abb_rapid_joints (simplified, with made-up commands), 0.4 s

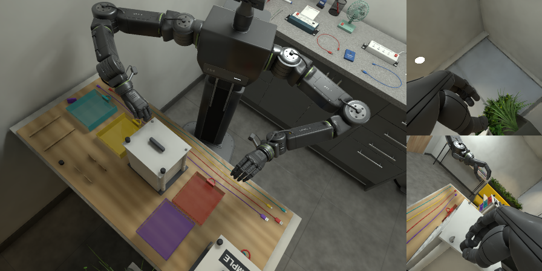R joints 72 83 -69 121 118 -49 -39, 432 -224 242, 11 23 -97, 39 89 26, 10, tips 12 26 104, 20 50 105, 5 47 104, -9 35 47, -18 35 42. L joints 84 69 -103 126 -46 -35 125, 546 147 281, 75 -44 -50, -43 25 -86, 26, tips 13 -20 104, 17 -59 105, 3 -58 105, -10 -59 102, -23 -61 92. Torso joints 800. Base. Camera 890 41 1010, -52 -4 -85, -30 94 14
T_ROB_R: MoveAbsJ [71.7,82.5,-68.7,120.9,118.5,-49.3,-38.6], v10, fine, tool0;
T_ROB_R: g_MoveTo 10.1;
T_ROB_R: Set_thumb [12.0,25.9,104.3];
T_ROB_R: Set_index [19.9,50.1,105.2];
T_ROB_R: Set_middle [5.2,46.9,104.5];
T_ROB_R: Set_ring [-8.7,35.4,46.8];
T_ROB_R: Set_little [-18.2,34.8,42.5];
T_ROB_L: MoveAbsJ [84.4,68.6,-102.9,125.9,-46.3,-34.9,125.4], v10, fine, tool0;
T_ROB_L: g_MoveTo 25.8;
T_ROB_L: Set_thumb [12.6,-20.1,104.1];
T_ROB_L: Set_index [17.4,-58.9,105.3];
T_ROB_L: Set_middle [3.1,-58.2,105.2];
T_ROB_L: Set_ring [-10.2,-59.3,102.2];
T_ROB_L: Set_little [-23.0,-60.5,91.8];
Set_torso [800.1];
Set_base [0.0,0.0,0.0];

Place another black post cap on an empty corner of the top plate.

T_ROB_R: MoveAbsJ [72.5,81.1,-69.9,123.5,118.1,-49.0,-38.2], v80, fine, tool0;
T_ROB_R: g_MoveTo 0.3;
T_ROB_R: Set_thumb [13.3,39.4,100.0];
T_ROB_R: Set_index [18.8,42.6,102.7];
T_ROB_R: Set_middle [4.7,42.3,102.3];
T_ROB_R: Set_ring [-8.4,35.2,47.0];
T_ROB_R: Set_little [-17.8,34.8,42.4];
T_ROB_L: MoveAbsJ [84.5,68.7,-102.9,126.0,-46.1,-34.8,125.3], v10, fine, tool0;
T_ROB_L: g_MoveTo 26.0;
T_ROB_L: Set_thumb [12.7,-19.9,104.1];
T_ROB_L: Set_little [-23.0,-60.6,91.8];
